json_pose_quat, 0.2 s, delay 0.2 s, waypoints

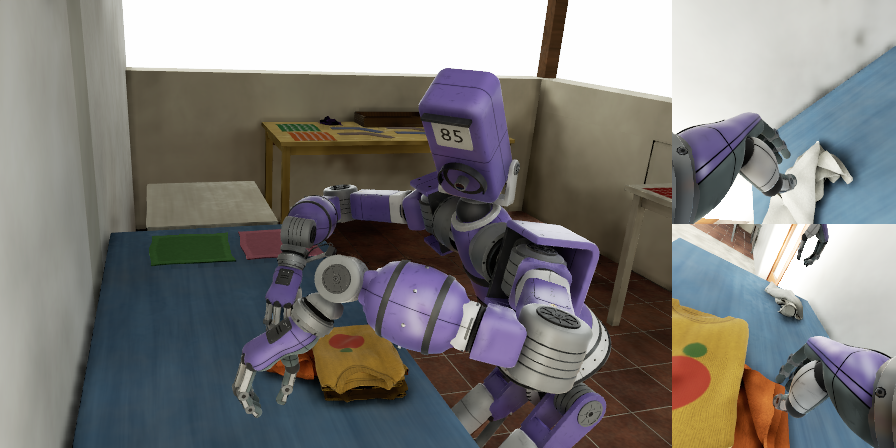R 465 -119 893, 0 0 -100, 54 84 -1, 15, tips 14 32 124, 23 64 126, 3 61 126, -13 62 122. L 579 290 1012, 0 0 -100, -100 1 0, 24, tips 15 -27 124, 21 -66 125, 4 -66 125, -13 -67 122. Base. Camera 715 1058 1560, -27 -91 -32, -96 27 5
{"right": {"position": [0.465, -0.119, 0.893], "rotation": [0.002, -0.280, -0.960, 0.002], "gripper": 0.015, "thumb": [0.014, 0.032, 0.124], "index": [0.023, 0.064, 0.126], "middle": [0.003, 0.061, 0.126], "ring": [-0.013, 0.062, 0.122]}, "left": {"position": [0.579, 0.290, 1.012], "rotation": [0.003, 0.704, -0.710, 0.000], "gripper": 0.024, "thumb": [0.015, -0.027, 0.124], "index": [0.021, -0.066, 0.125], "middle": [0.004, -0.066, 0.125], "ring": [-0.013, -0.067, 0.122]}, "base": [0.000, 0.000, 0.000]}

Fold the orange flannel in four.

{"right": {"position": [0.473, -0.133, 0.892], "rotation": [-0.001, -0.380, -0.925, 0.000], "gripper": 0.028, "thumb": [0.014, 0.026, 0.124], "index": [0.022, 0.069, 0.126], "middle": [0.003, 0.068, 0.125], "ring": [-0.013, 0.069, 0.122]}, "left": {"position": [0.579, 0.291, 1.012], "rotation": [0.001, 0.703, -0.711, -0.001], "thumb": [0.015, -0.027, 0.125], "ring": [-0.013, -0.066, 0.122]}, "base": [-0.001, 0.000, 0.000]}
